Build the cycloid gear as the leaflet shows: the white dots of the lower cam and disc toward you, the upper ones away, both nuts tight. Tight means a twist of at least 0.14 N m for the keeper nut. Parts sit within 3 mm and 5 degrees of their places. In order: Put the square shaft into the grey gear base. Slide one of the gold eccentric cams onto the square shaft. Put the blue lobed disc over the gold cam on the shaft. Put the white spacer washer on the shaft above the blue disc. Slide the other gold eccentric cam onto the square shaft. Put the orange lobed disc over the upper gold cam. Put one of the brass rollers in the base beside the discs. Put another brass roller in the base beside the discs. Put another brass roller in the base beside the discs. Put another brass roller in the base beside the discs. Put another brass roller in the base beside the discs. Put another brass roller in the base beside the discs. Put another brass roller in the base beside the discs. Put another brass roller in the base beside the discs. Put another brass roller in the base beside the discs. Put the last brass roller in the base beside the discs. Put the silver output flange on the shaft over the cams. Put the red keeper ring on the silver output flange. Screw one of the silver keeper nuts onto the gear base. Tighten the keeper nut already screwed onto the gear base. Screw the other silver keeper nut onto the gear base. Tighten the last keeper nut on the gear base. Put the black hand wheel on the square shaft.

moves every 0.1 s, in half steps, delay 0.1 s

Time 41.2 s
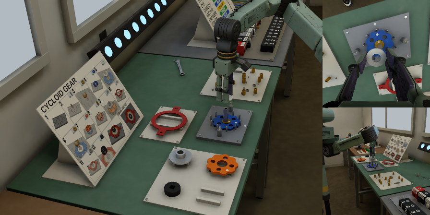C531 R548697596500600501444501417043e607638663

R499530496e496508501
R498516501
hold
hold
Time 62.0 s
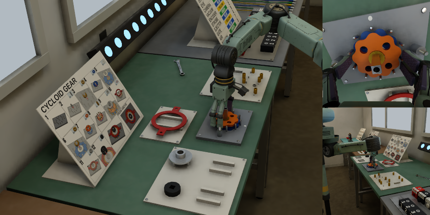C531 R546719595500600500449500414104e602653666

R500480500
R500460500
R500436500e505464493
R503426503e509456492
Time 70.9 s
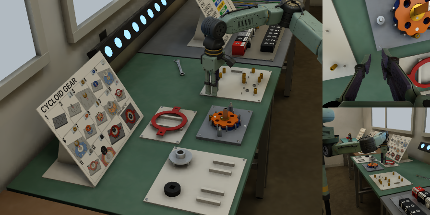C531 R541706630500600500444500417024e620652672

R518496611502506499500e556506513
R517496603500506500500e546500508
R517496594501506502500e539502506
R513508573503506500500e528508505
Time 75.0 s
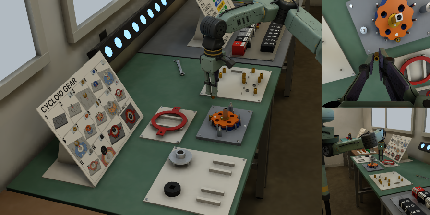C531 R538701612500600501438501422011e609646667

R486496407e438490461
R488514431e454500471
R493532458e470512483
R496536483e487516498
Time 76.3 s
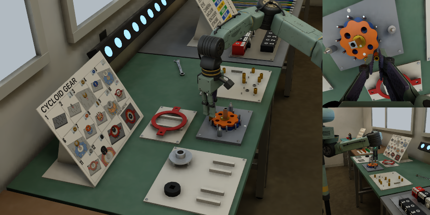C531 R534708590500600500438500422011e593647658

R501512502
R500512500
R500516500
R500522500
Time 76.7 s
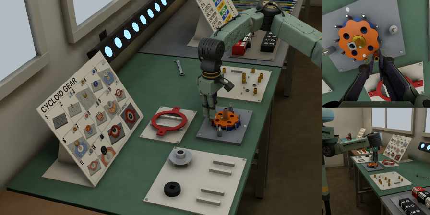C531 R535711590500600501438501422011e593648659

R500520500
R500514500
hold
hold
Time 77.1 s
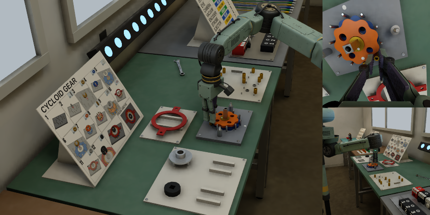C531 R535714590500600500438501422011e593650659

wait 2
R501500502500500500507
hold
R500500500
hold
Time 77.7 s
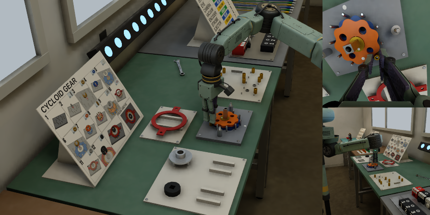C531 R535714591500600500438500422016e593651659

R500498500
R500488500
R500474500
R501452502e510470499
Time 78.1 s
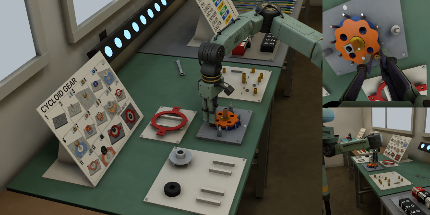C531 R535713590500600500438500422018e593650659

R507436508500498500506
R520442523500494500500
R536462543500488500500
R553482562499482498500
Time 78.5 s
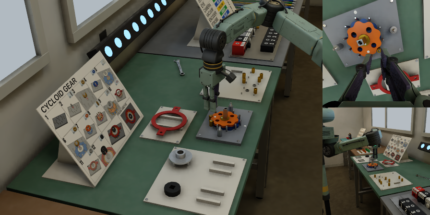C531 R537702593500600500439500420024e597644660

R565494579499478498500e593512550
R570500585500478500500
R573500585502476499500
R573500585502476499500
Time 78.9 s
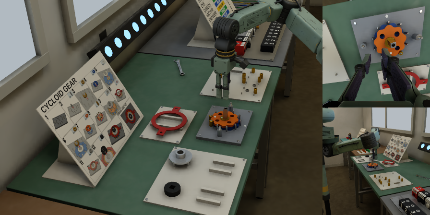C531 R550699608499600500452499412024e616647670

R573502585500476497500e613526527
R573502585500476497500
R573500585502476499500e617508505
R569500583502476499500e618490494
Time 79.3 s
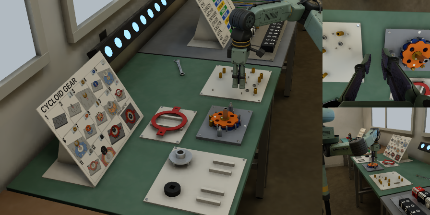C531 R566699627500600500469500405024e641653676

R570502582502478499500e612506489
R557514567500482497500e587514488
R541528551500486497500e568494484
R523546530502492499500e543498489
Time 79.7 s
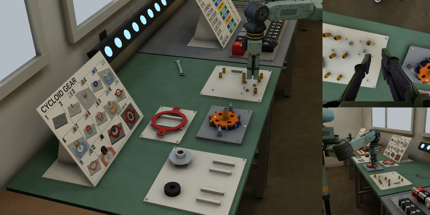C531 R581700644500600500485500401024e665655674

R509556511e517518498
R503550503
R500532500500500500500
R500516500
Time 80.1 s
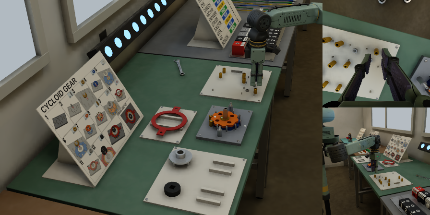C531 R584711648500600500488500401024e671657672

hold
hold
hold
R502510499
R502520499
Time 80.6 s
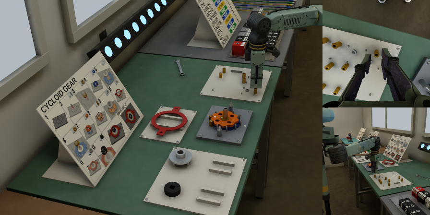C531 R584713648500600500489500401024e671658673

R500520500
R500516500
hold
hold
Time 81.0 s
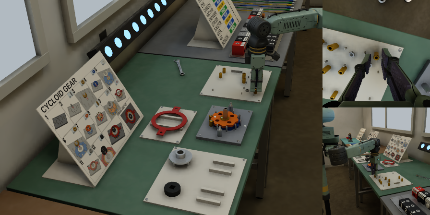C531 R584717648500600500489500401024e671661673

R500500500500500500484
hold
hold
hold
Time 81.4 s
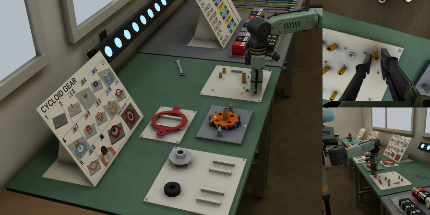C531 R584717648500600500489500401017e671661673

hold
hold
hold
hold
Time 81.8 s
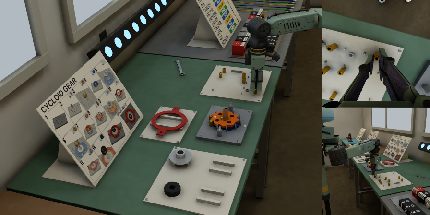C531 R584717648500600500489500401011e671661673

R500488500
R500472500
R500450500e500470497
R500430500e496460495
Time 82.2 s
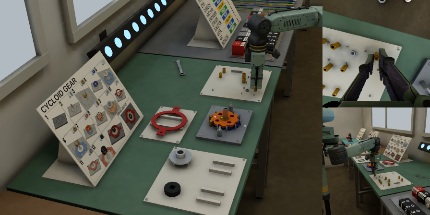C531 R584713647500600500489500401011e671659673

R495424494e489458496
R489430484
R473450462
R459474440
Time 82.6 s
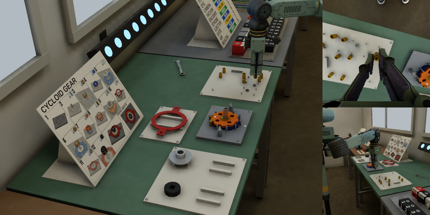C531 R582697645500600500488500401011e669651672

R446492422e414466508
R441500416e402466502
R440502412e397470496
R439500410e392474490
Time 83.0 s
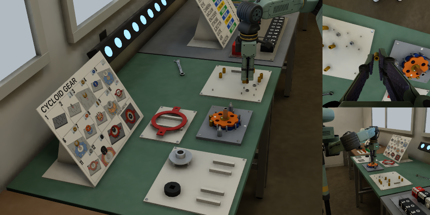C531 R570695628501600501489501401011e650643673

R439500410e391476483
R439500410e391478475
R437500411e390484467
R437500411e386514468
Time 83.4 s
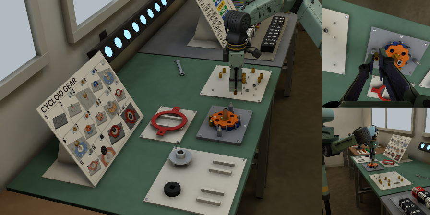C531 R557695608501600501489501401011e626637670

R439502410e388520461
R440504412e399504452
R449510428
R462520443
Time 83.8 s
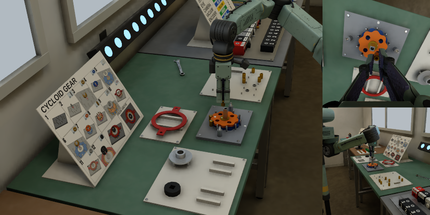C531 R543696589501600500489500401011e602638661

R477540467
R488554486
R497548497
R500532500e500508503
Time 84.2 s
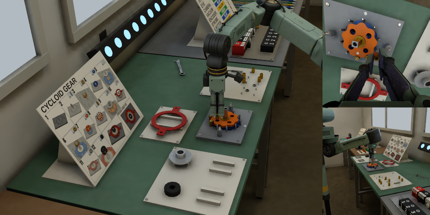C531 R539705583501600500488500401011e592642656

R501514502
R501504502
hold
hold
R498504501
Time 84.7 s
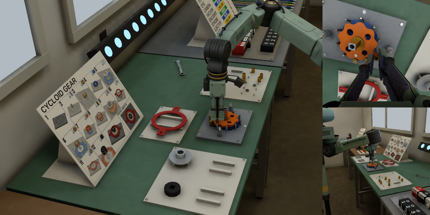C531 R539708583500600500489500401011e592643656

R498510501
R500514500
R501514502
R501518502
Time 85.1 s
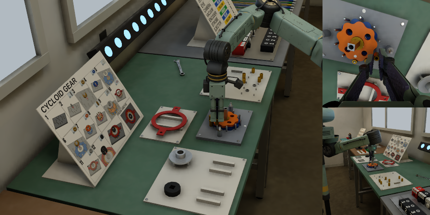C531 R539710583500600500489500401011e592644656

R500522500
R500520500
R500514500
R500506500
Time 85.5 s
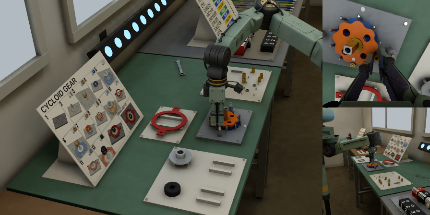C531 R539714583500600500489500401011e591646657

hold
R500500500
hold
R500500500500500500507
hold
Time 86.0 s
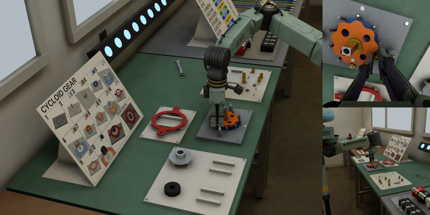C531 R539715583500600500489500401011e591647657

hold
hold
R500498500
R500486500
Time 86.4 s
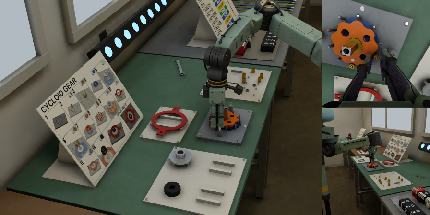C531 R539715583500600500489500401018e591647657

R500472500
R501448504500498500500e510472497
R503434510500498500506e518464500
R513442531500494500500
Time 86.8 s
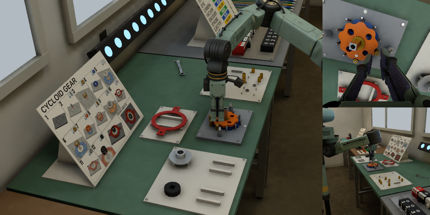C531 R539706584500600500489500401018e592643657

R524464559500488500500
R533484585500482500500
R540496600502480499500e591516554
R545502609502478499500e598522550
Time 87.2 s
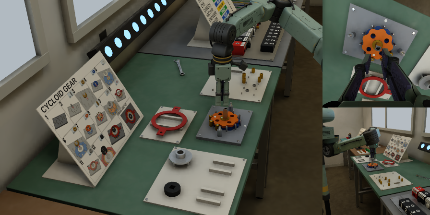C531 R545699598500600500500500400024e604642663

R545500609502478499500e600526543
R544500607502478499500e598526535
R541500607502478499500e593526526
R543502608500478497500e593526520
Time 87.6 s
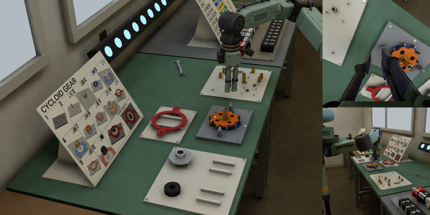C531 R555699622500600500517500401024e626647673

R545502609502478499500e593526513
R545500609500478500500e587526507
R543500608500478500500e585504498
R541500607502478499500e579482491
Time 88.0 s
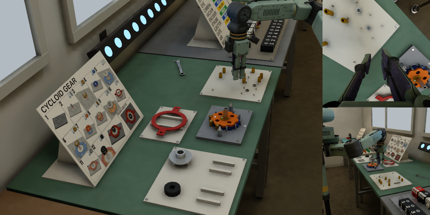C531 R565699645500600499533499406024e647654676

R544500607502478499500e570494490
R538508594502480499500e553514494
R530522575502486499500e537524497
R516544544503492500500e523526499
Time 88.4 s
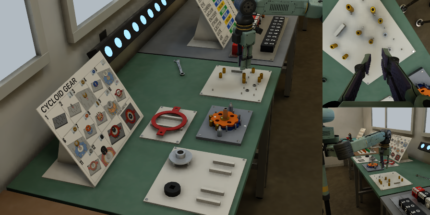C531 R574701667500600499547499412024e662654674

R507558518503496500500
R501554504
R500536500
R500518500500500500500
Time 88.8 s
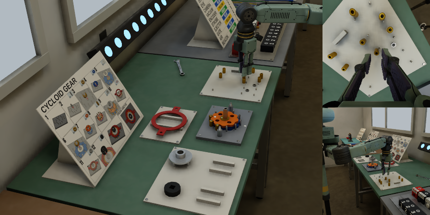C531 R576711671500600500550500413024e666660674

hold
hold
hold
R502510499
R502522499
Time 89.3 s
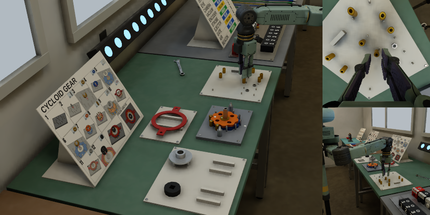C531 R576713671500600500550500413024e666661674

R500522500
R500514500
hold
hold
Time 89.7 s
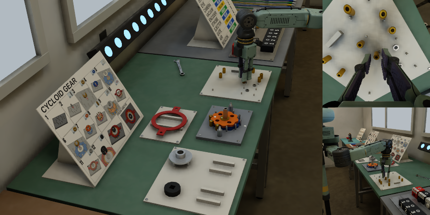C531 R576717671500600500550500413024e666664674

R500500500500500500484
hold
hold
hold
